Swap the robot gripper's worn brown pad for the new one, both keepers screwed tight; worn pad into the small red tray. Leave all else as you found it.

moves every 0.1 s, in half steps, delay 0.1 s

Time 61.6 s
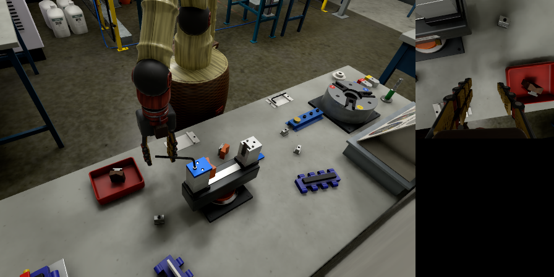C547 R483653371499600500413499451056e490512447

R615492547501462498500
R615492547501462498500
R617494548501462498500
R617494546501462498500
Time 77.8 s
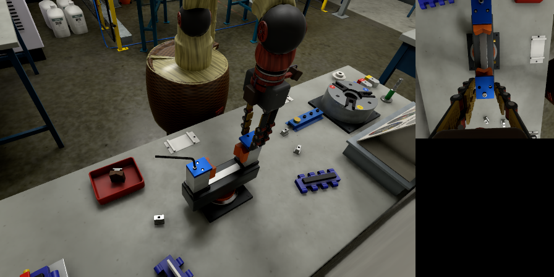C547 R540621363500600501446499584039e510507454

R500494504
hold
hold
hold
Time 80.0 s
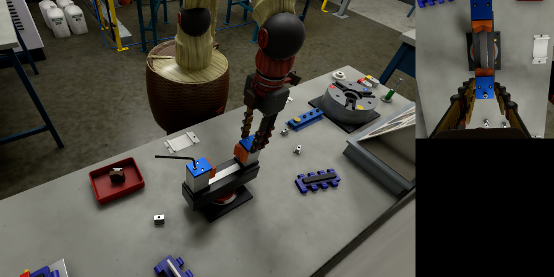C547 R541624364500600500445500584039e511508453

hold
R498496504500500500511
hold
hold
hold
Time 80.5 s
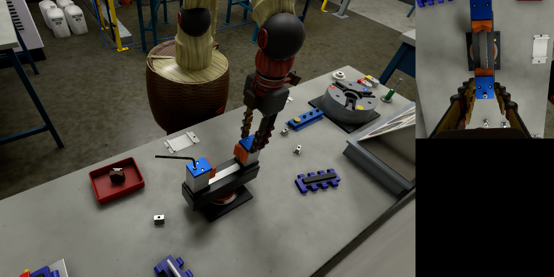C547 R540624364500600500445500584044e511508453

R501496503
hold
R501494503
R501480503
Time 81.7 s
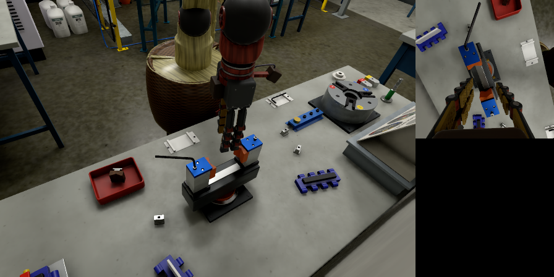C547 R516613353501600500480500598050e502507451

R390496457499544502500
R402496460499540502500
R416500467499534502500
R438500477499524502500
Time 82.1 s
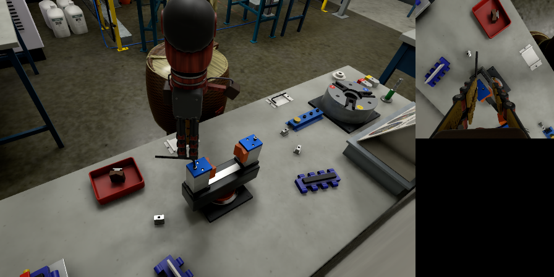C547 R495613344501600500509500600025e495511444

R460496487499516502500
R482496496
hold
hold
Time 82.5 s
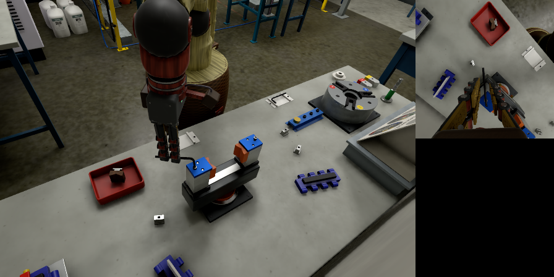C547 R490613342500600500516500599020e493512442

R499496502
hold
R499506502500498500500
R499520502500496500500
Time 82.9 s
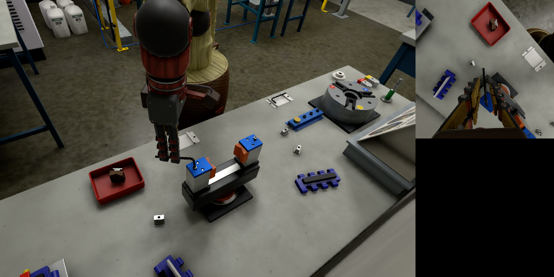C547 R490614342500600500516500599020e493512442

R499530502500496500500
R499528502
R498518504
hold
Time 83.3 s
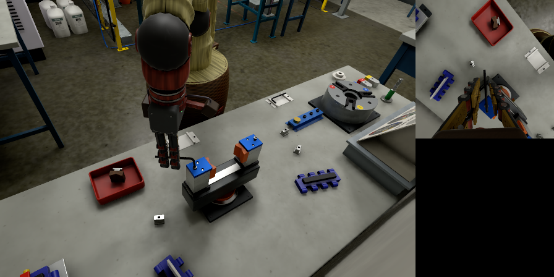C547 R490620342500600500514500599020e493513440

R498498504
R501496503497498501480
hold
R501496503500500500500
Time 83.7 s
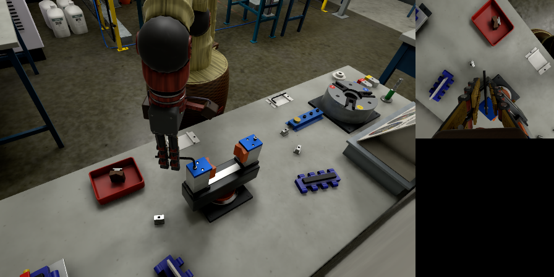C547 R490620342500600499513501599020e493513441

R498496504
hold
hold
hold
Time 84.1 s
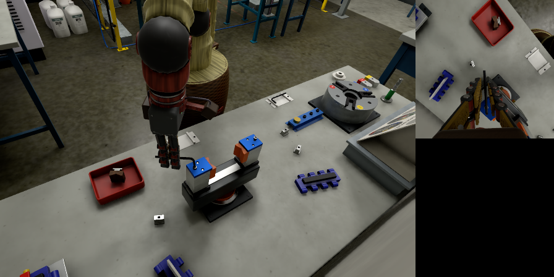C547 R490620342500600500513500599010e493513440

hold
hold
hold
hold
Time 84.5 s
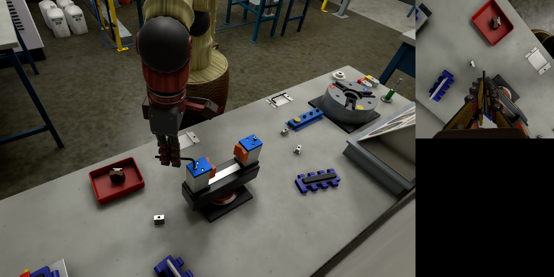C547 R490620342500600500513500599003e493513440

hold
R503494503501500507500
R503490503501498513500
R505488504502498516500
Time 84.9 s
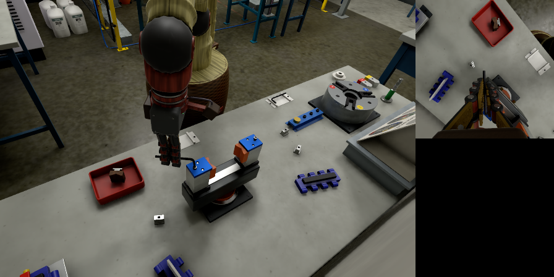C547 R490620342495600500513500599003e494513440

R505488504502498516500
R503488503
R501486503
R500476504501496498500
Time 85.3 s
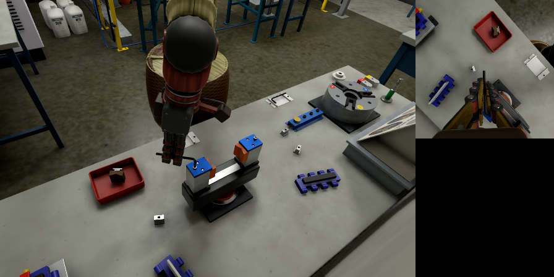C547 R491618342487599501512500599003e497513440

R504466506501488498500
R521468512503464497500
R542478519507436494500
R559488524510414493500
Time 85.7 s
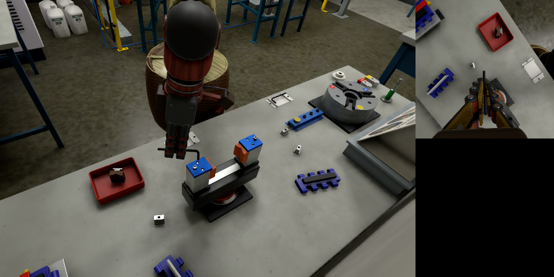C547 R493613343489599501495499600003e497512442

R568492528510402491500
R573496533509396491500
R573496533507394490500
R571496532505394489500
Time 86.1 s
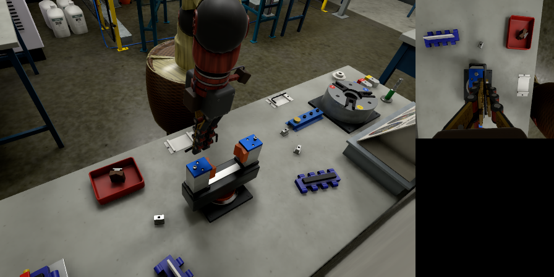C547 R509612349494600501426495567003e501509447

R573496533505394489500
R572496530504396491500
R574496531502396490500
R573498533500394489500
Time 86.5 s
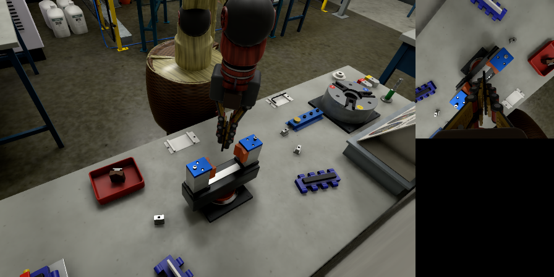C547 R522612354499600501400499508003e504508450

R573496533499394488500
R571494532496394489500
R571496532496394489500
R572496530493394490500
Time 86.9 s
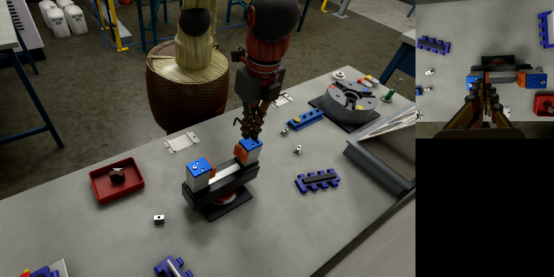C547 R537612360505600501422505438003e508507454

R574496531491396490500
R570496529491400490500
R563498530491408490500
R547504523493428492500
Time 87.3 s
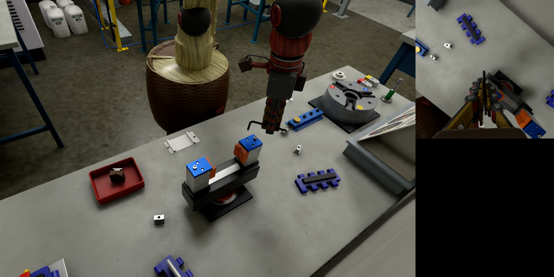C547 R554613366511599502490503401003e512506457

R530508516494452495500
R516506509497476497500
R505500504
hold
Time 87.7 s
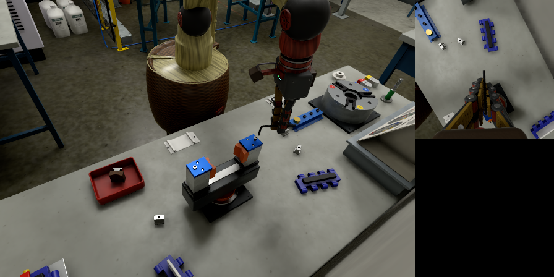C547 R558614368513599502512500401003e513506457

hold
hold
R498498504
R495500502
R492502503
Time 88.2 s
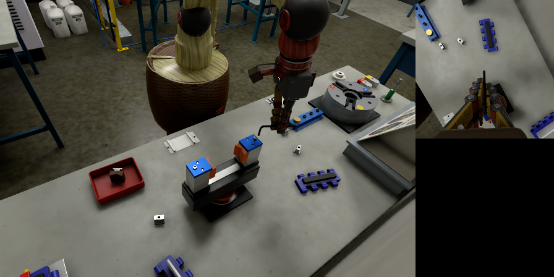C547 R558614368513599502512500401003e513506457

R490502502502500501500
R492500503
R497500503
R500500504
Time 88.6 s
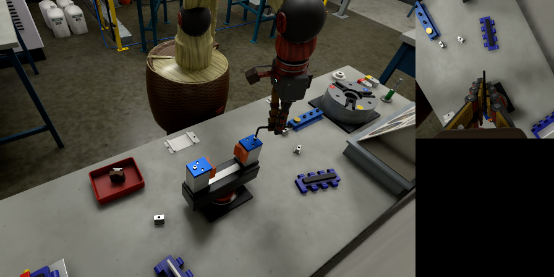C547 R556615367513599503512501401003e512506457

R500500504
hold
R499498502
R499500502
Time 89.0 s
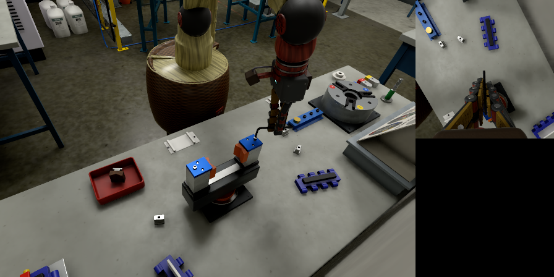C547 R556616367513599503512501401003e512507456

hold
R500500504
hold
hold
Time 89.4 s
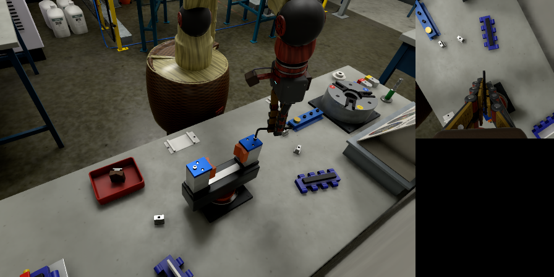C547 R556617367513599503512501401003e513507456

R499500502
hold
hold
R498496504
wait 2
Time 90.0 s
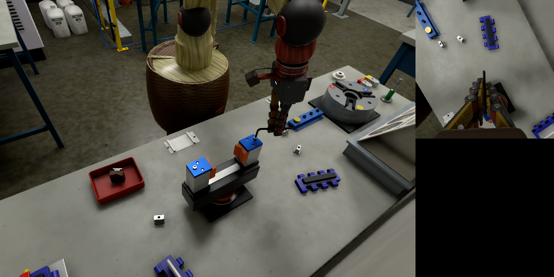C547 R556617367513599503512501401003e513507456

hold
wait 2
R500496496500516500500
R499498488500532500500
R498498479500552500500
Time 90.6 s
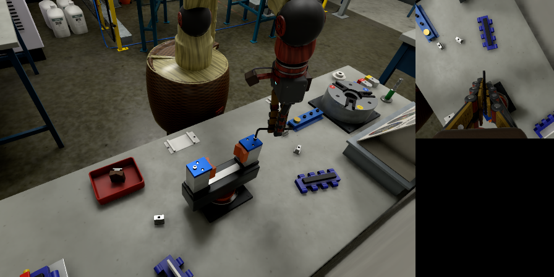C547 R556617366513599501501501400003e513507456

R494500473500566500500
R491500472498574499500
R488500473498574499500
R487500479498562499500
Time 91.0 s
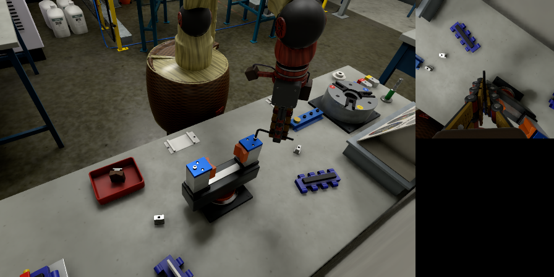C547 R555617361512599496460501408003e513507455

R489500486498544499510
R492500494498524499500
hold
hold
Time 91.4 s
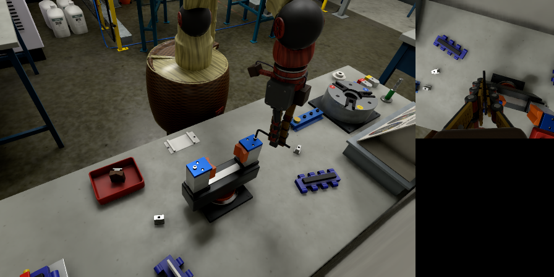C547 R554617358511599493437501423003e513508454

hold
hold
hold
hold
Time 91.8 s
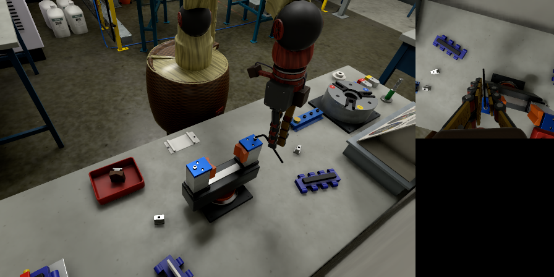C547 R553617358511599493437501422016e512508454

R500492504499500502540
R500480504504500506540
R502466510510500513540
R517460530511500516540
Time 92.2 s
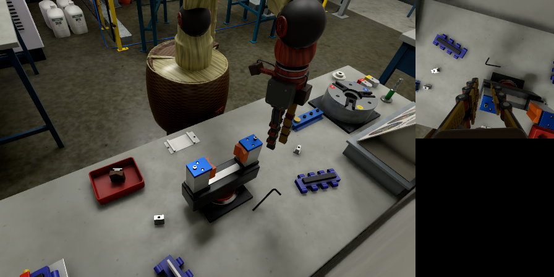C547 R553614358507600495437501423035e513508453

R534470557509500515535
R543492572505500509500
R540514568
R524532544
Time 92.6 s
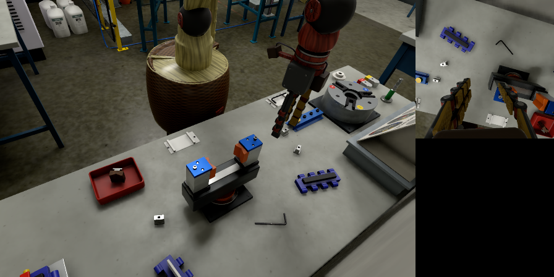C547 R560612368500600499437499423066e516506457

R509534515
R499524502
hold
hold
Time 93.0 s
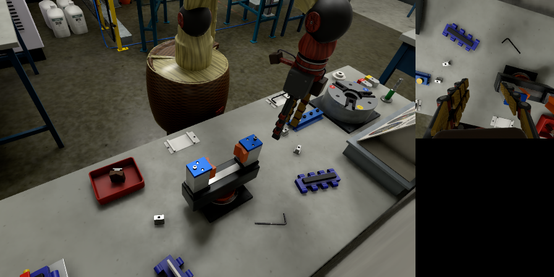C547 R562618372500600500437500423069e518507458

R498494504
hold
R499488497500506500460
R500474489500514500460
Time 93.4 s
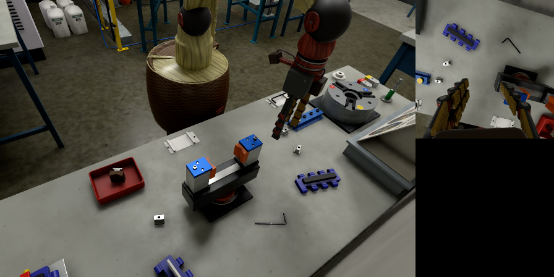C547 R562617372500600500436500423069e518507458

R500474471500534500460
R499496449500560500500
R499524434500582500500
R500542428500592500500
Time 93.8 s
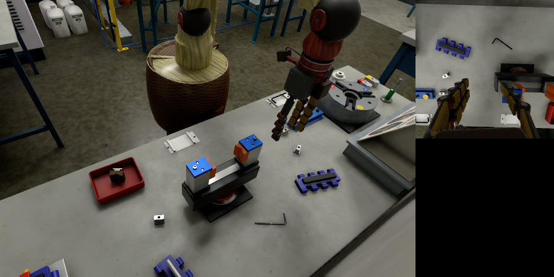C547 R562616362500600501412500453063e520511450

R499550434498598499460
R499558443497600501460
R500564452497600501467
R500568452497598501500
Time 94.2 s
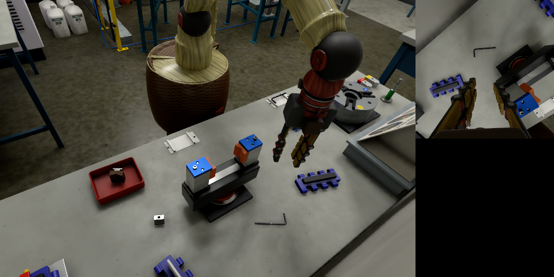C547 R562627350499600501401499512033e522517441

R500570452496598498500
R500570452496600498500
R500570452498600499500
R500570452497600501500
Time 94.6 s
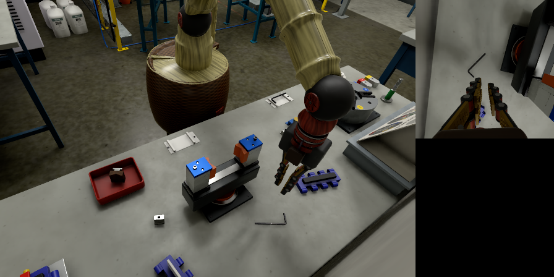C547 R562641340500600501432499573014e525527430

R501570454497594501500
R501568459497588501500
R499560469498568499500
R499552482496538498500
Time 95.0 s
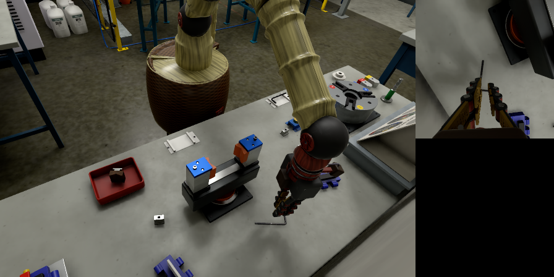C547 R562658330499600502494498600014e528542417

R500534496496516498500
hold
hold
hold
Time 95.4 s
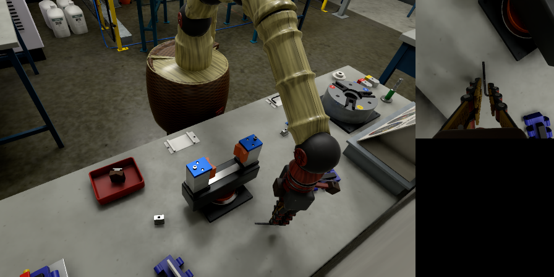C547 R562663329500600500501500600014e528545416

R499498502
hold
hold
R498510504
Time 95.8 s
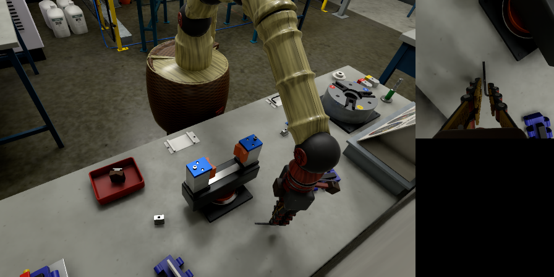C547 R562663328500600500501500600014e528545416

R497522503500498500500
R497530503
R497524501
R498514504
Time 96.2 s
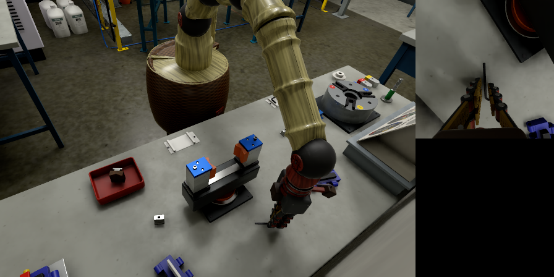C547 R562669328500600500500500600014e528548414

hold
hold
hold
hold
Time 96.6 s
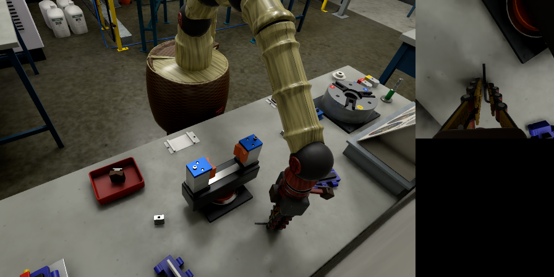C547 R562669329500600500500500600014e528548414

R499498502
R499500502
R499504502
R500504504
R500504504
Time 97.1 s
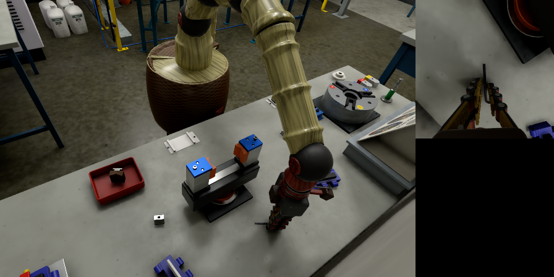C547 R562670328500600500500500600014e528549414

R501502503
R499504502
R499496502
hold
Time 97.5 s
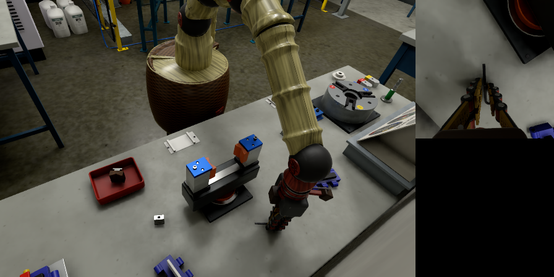C547 R562671328500600500500500600013e529549414

hold
hold
hold
hold
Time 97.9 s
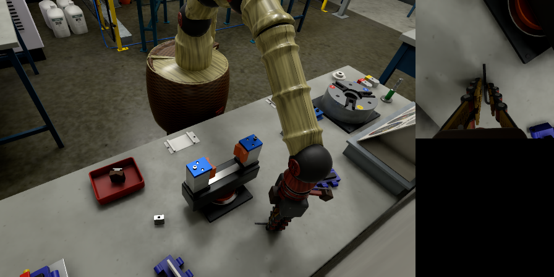C547 R562671328500600500500500600014e528549414

hold
R500498504
R500500504499498502486
hold
R498500504500500500500
hold
R498500504
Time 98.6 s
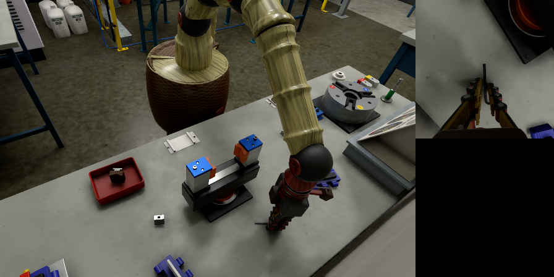C547 R562671328500600500499500600011e529549414

hold
hold
hold
hold
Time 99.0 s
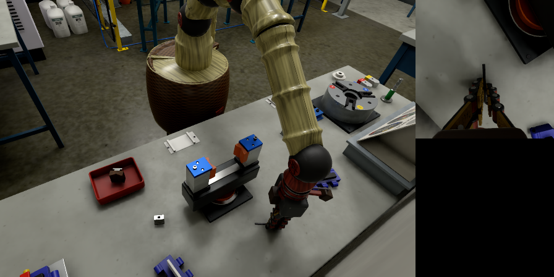C547 R562671328500600500500500600005e529549414

hold
R500480504500496500500
R499460506500492500500
R497434507498482499500
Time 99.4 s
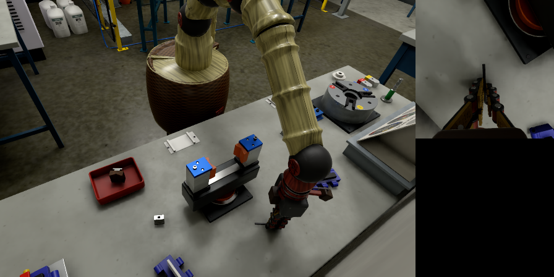C547 R562671329500600500499500600005e528549414

R490418513500470500500
R479398523500448500500
R469386534502428501500
R462376540502416501500
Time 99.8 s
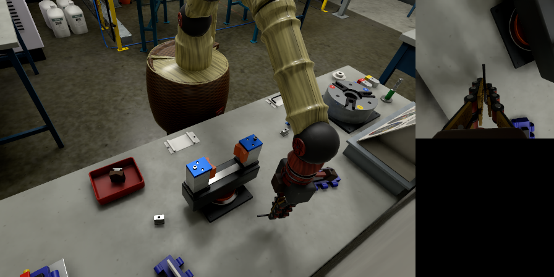C547 R560656331500600499477501597005e526539420

R459374543502412501500
R455378546502408501500
R450386552501406503500
R440404565503402503500
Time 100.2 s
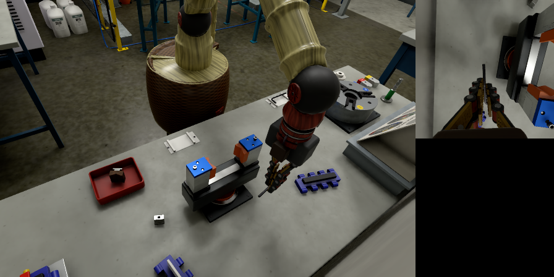C547 R551629340501600499420501560005e517519436

R427424579503398503500
R416454590504400502500
R409478595502404501500
R406500598502406501500
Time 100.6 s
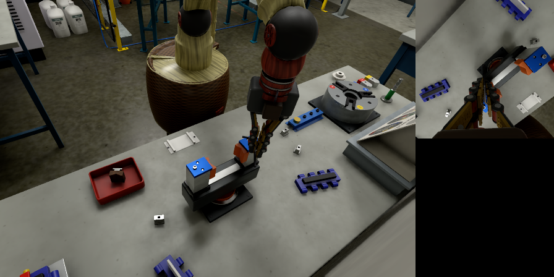C547 R536616356500600499400500495005e508507454

R407514596501404503500
R413534592503404503500
R416552590503402503500
R422570581501402503500
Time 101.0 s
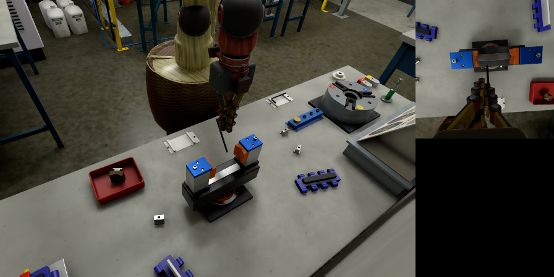C547 R518620375500600499425500434000e501502468

R429578576501406503500
R456554550502440501500
R482518520502476501500
R499496502499496502500
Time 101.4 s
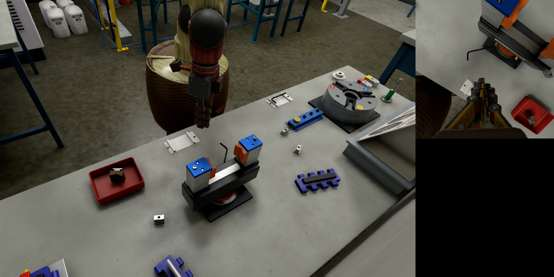C547 R506633387501600500467500406000e498502471

hold
hold
hold
hold
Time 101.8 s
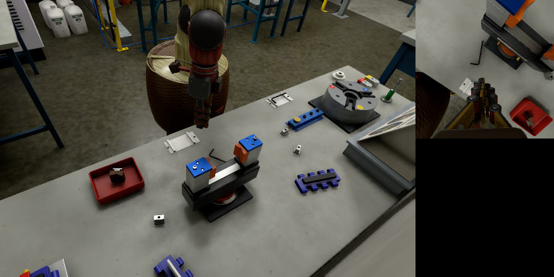C547 R506633386500600500469499405000e498502471

hold
hold
hold
R510510502500504500514
R522526501500508500500
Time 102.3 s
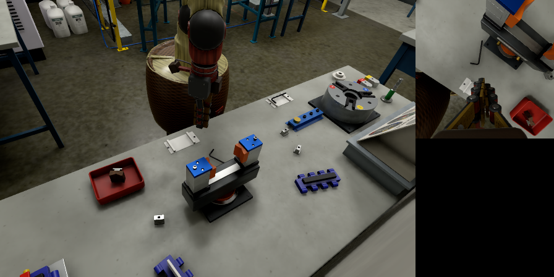C547 R506633386500600500469500405000e498502471

R538548499500512500500
R549560498500516500500
R555570498500520500500
R558574497499520497500
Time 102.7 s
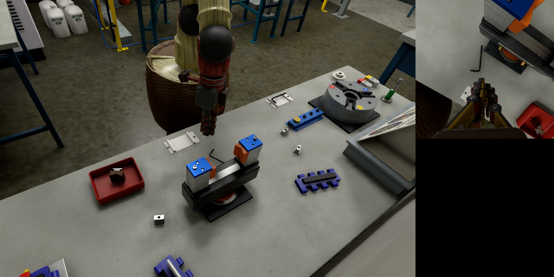C547 R514644386499600500460500408003e502507462

R550574501499516497500
R537568501498514499500
R521552503
R507536503
